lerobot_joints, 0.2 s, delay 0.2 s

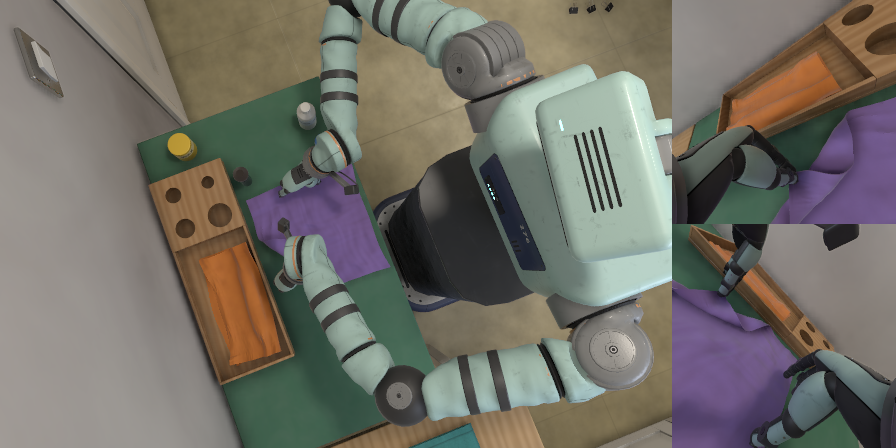R joints 31 64 -55 131 44 -88 103, 390 -222 33, 0 0 -100, 100 -3 0, 48, tips 13 -2 105, 13 81 105, 5 37 62. L joints 84 14 -89 77 92 -94 141, 461 -57 31, -28 -14 -95, -84 -43 32, 0, tips 12 -35 105, 14 -42 105, 6 -38 53. Torso joints 280. Base. Camera 386 -3 1165, -4 -10 -99, -93 36 0
{"right_j1.pos": 31.1, "right_j2.pos": 63.8, "right_j3.pos": -55.3, "right_j4.pos": 131.1, "right_j5.pos": 44.5, "right_j6.pos": -88.2, "right_j7.pos": 102.9, "right_grip.pos": 60, "right_thumb_x.pos": 12.9, "right_thumb_y.pos": -2.3, "right_thumb_z.pos": 104.6, "right_index_x.pos": 13.1, "right_index_y.pos": 80.6, "right_index_z.pos": 105.4, "right_middle_x.pos": 5.4, "right_middle_y.pos": 36.8, "right_middle_z.pos": 62.1, "left_j1.pos": 83.7, "left_j2.pos": 14.1, "left_j3.pos": -88.8, "left_j4.pos": 77.1, "left_j5.pos": 91.8, "left_j6.pos": -94.4, "left_j7.pos": 141.3, "left_grip.pos": 0, "left_thumb_x.pos": 11.9, "left_thumb_y.pos": -35.1, "left_thumb_z.pos": 105.1, "left_index_x.pos": 14.4, "left_index_y.pos": -42.1, "left_index_z.pos": 105.2, "left_middle_x.pos": 5.5, "left_middle_y.pos": -37.6, "left_middle_z.pos": 52.7, "t1.pos": 279.7, "forward.pos": 0.0, "left.pos": 0.0, "turn_left.pos": 0.0}

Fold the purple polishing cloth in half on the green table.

{"right_j1.pos": 30.9, "right_j2.pos": 63.5, "right_j3.pos": -55.5, "right_j4.pos": 130.6, "right_j5.pos": 43.9, "right_j6.pos": -87.8, "right_j7.pos": 102.7, "right_grip.pos": 60, "right_thumb_x.pos": 12.9, "right_thumb_y.pos": -1.9, "right_thumb_z.pos": 104.6, "right_index_x.pos": 13.2, "right_index_y.pos": 80.7, "right_index_z.pos": 105.4, "right_middle_x.pos": 5.4, "right_middle_y.pos": 36.8, "right_middle_z.pos": 62.2, "left_j1.pos": 84.0, "left_j2.pos": 14.4, "left_j3.pos": -89.2, "left_j4.pos": 77.6, "left_j5.pos": 91.6, "left_j6.pos": -94.9, "left_j7.pos": 143.3, "left_grip.pos": 0, "left_thumb_x.pos": 14.0, "left_thumb_y.pos": -50.5, "left_thumb_z.pos": 99.8, "left_index_x.pos": 16.3, "left_index_y.pos": -27.1, "left_index_z.pos": 98.9, "left_middle_x.pos": 5.5, "left_middle_y.pos": -37.5, "left_middle_z.pos": 52.6, "t1.pos": 279.7, "forward.pos": -0.1, "left.pos": -0.1, "turn_left.pos": 0.0}
